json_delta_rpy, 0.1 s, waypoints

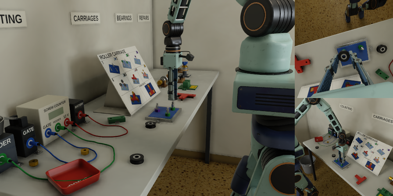R 374 -295 888, 0 0 -100, 0 100 0, 40. Base. Camera 68 826 1206, 34 -90 -28, -94 -35 -3

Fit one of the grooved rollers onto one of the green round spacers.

{"arm": {"position": {"x": -0.5, "y": 1.1, "z": -1.2}, "rotation": {"roll": -0.1, "pitch": -0.1, "yaw": 0.0}, "grip": 0.21}, "base": {"forward": 0.0, "left": -0.1, "turn_left": 0.0}}
